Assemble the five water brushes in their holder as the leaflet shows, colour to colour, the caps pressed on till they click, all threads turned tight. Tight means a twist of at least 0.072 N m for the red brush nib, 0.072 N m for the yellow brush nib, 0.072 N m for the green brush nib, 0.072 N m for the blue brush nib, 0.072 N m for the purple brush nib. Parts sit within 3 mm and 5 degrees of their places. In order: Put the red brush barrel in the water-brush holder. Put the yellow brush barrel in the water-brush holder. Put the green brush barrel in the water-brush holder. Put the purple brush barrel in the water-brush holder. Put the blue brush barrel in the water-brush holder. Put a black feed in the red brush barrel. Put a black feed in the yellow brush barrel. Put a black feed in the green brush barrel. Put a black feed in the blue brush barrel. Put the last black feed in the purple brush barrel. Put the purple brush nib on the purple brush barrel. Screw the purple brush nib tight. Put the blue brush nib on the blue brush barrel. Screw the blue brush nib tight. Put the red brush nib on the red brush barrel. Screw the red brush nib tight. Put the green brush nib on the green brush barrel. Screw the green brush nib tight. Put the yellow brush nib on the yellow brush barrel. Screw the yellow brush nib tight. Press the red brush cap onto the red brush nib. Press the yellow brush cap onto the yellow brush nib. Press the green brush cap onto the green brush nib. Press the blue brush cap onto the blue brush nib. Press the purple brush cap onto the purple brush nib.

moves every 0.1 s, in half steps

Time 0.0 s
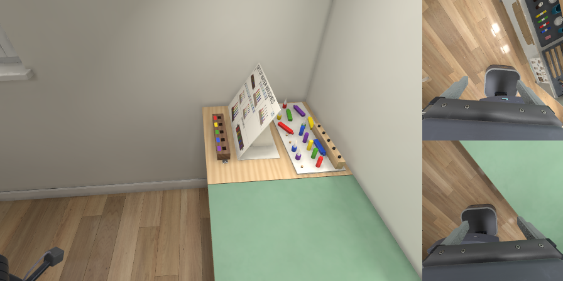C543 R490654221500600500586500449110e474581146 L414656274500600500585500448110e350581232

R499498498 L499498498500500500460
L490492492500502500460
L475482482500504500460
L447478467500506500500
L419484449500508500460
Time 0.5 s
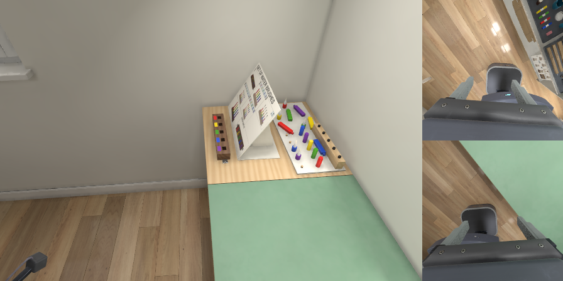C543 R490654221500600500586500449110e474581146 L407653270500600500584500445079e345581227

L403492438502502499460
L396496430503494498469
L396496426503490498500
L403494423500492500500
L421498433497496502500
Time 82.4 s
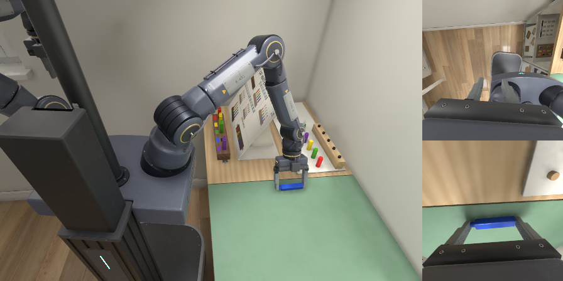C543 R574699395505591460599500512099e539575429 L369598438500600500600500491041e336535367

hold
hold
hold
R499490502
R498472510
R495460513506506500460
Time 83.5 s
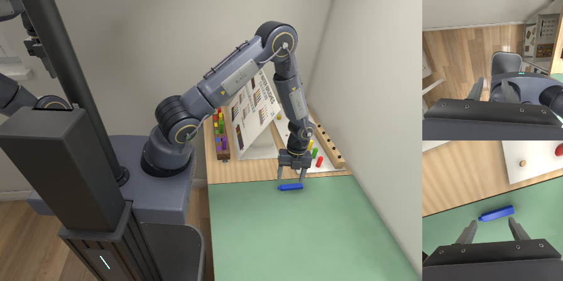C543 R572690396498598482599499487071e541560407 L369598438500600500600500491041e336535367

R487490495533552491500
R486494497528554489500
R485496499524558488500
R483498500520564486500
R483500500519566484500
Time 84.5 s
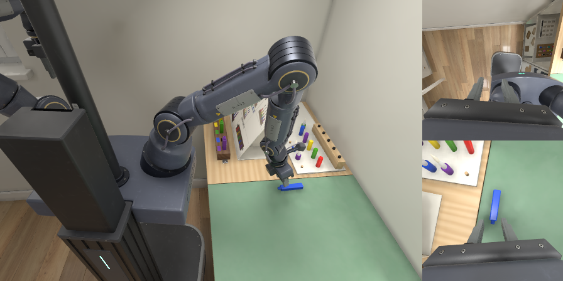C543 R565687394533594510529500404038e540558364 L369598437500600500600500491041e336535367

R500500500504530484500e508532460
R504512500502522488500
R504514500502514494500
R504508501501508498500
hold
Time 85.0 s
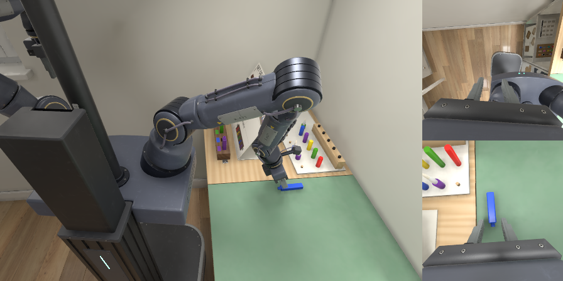C543 R566689394542591505511500401038e543565358 L369598437500600500600500491041e336535367

hold
R498498499
R501506498501498498500
R506518500
R510530502500498500500
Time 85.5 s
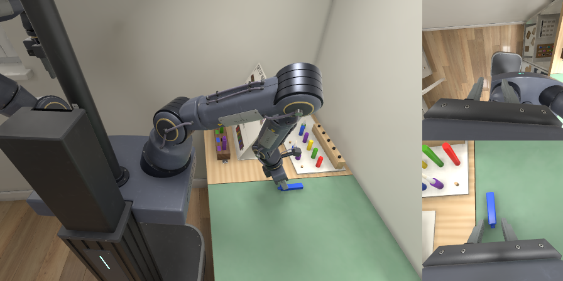C543 R567692394542590505511500401038e544567357 L369598437500600500600500491041e336535367

R514534503500498500500
R514532503
R512528502
R508520501500500500477e508524495
R504508500e503514493
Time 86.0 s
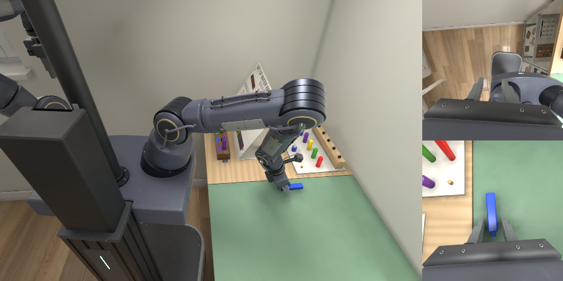C543 R570699394542591505512500401038e548576357 L369598437500600500600500491041e336535367

hold
R500498500
hold
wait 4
R499500502500500500490
R497496501500498500500
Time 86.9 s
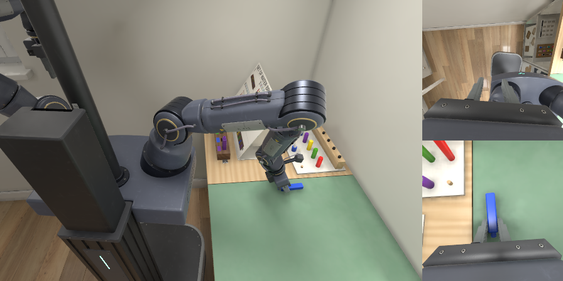C543 R570699395542591505512500401021e548576356 L369598437500600500600500491041e336535367

R496478500499494502500
R491456501499486504500
R476440506497464507500
R461428507495442513500
R453424506494430517500
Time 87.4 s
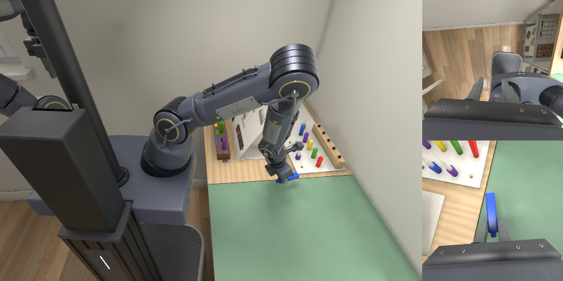C543 R564686396532593515542499409021e541559361 L369598437500600500600500491041e336535367

R450424507491426518500
R448424513487422517500
R447428517484422515500
R446432525482422515500
R446436531479424511500
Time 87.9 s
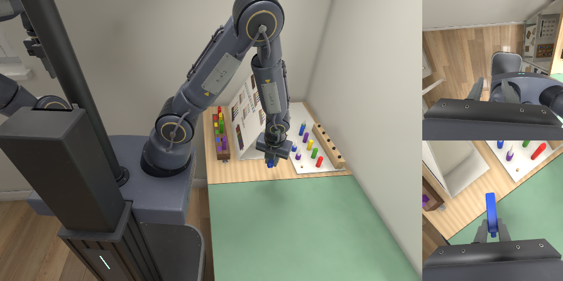C543 R552668399509598517588500453021e523537380 L369598437500600500600500491041e336535367

R444442541476426508500
R444446552474424505500
R444452565471424502500
R446456576469426497500
R446464589467428492500
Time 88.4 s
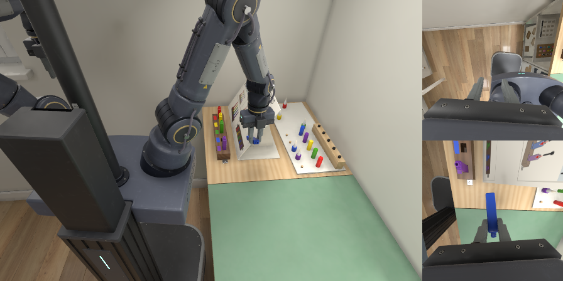C543 R536654416503600491597500526021e510530386 L369598437500600500600500491041e336535367

R447472596468430488500
R449480596466428483500
R455488588468432477500
R455498579470434472500
R456504571470434465500e517548620
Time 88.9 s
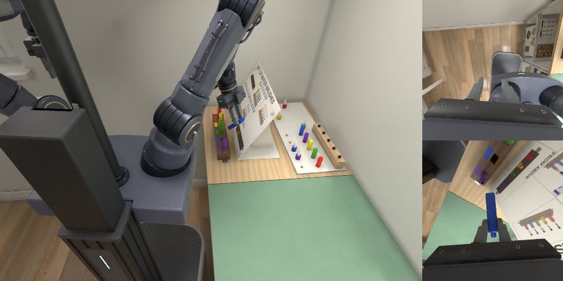C543 R523650440535589472562500579021e517536405 L369598437500600500600500491041e336535367

R459512564472436460500
R465520555478440456500
R465530549483440449500
R465538542486442446500
R466554539491448450500
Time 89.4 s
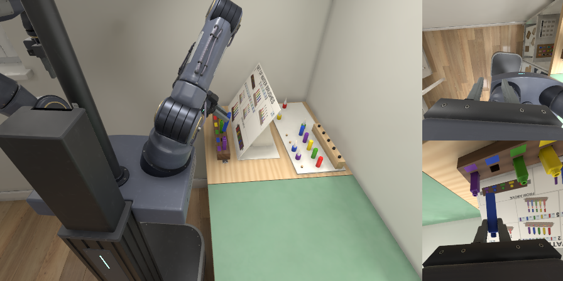C543 R514658454580559490512500599021e508554442 L369598438500600500600500491041e336535367

R468568533495454456500
R477568521500470470500
R488558508501484485500e460582549
R498534499500494496500
hold
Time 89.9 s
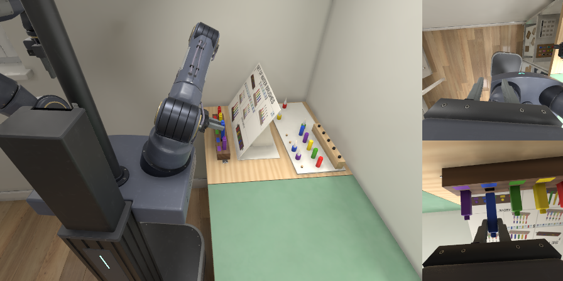C543 R510672458591542507492500600021e492577462 L369598438500600500600500491041e336535367

hold
hold
hold
R501500498
R503500499
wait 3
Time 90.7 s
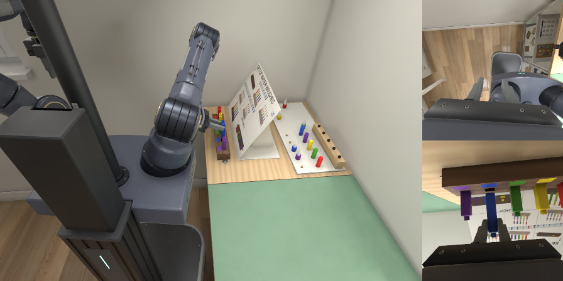C543 R510672458590542507492500600021e492577462 L369598438500600500600500491041e336535367

R501506496502500501500
R500516496
R499520497
R501520498
R501522498
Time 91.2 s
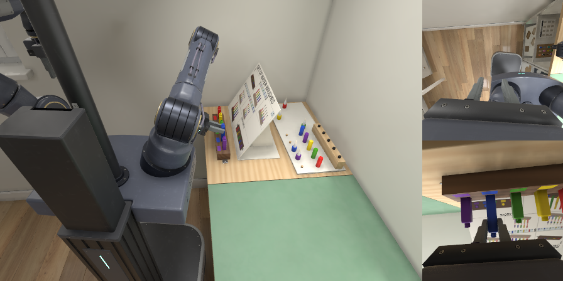C543 R510676458590542507492500600021e492581463 L369598438500600500600500491041e336535367

R501526498
R501528498
R499526497
R499516497
hold
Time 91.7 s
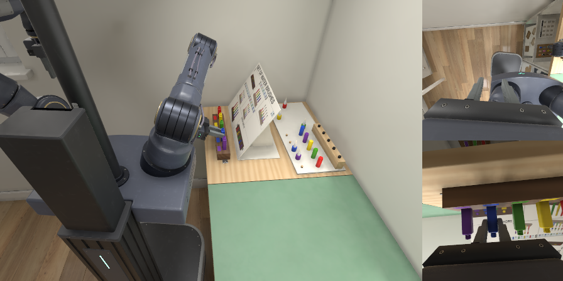C543 R510682458590542507492500600021e490587466 L369598438500600500600500491041e336535367

hold
R501500498500500500513
hold
hold
hold
R491494497
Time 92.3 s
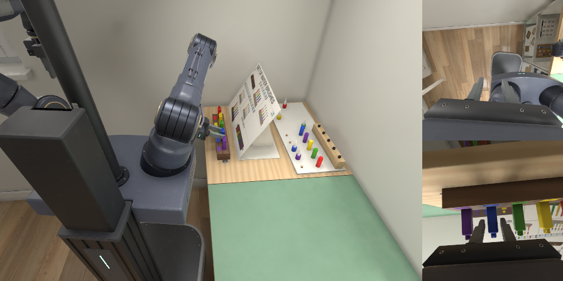C543 R510682458590542507492500600034e490587466 L369598438500600500600500491041e336535367

R474486497
R459476495500502500500e483490500
R454468491500506500500
R466454481500520500494
R492432469501542503500
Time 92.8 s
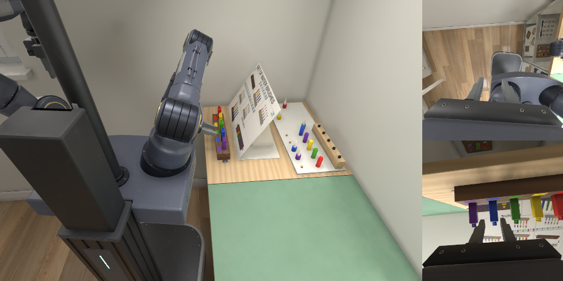C543 R502677457591542504495500600034e487583465 L369598438500600500600500491041e336535367

R521414461500562504500
R546406457502572507500e594412437
R564406460505574510500e603412417
R576410467506572513500e597414400
R584414476510570514500e581422391
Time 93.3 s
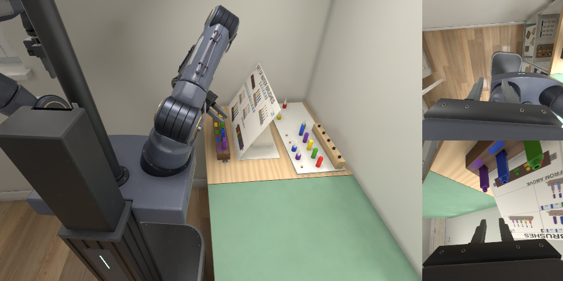C543 R513651447571550451557500582028e509560446 L369599438500600500600500491041e336535367

R589420484514564514500e564434391
R595424491517560513500e548446400
R596430495519556513500e536460415
R599434498522552510500e528472429
R604438502524552509500
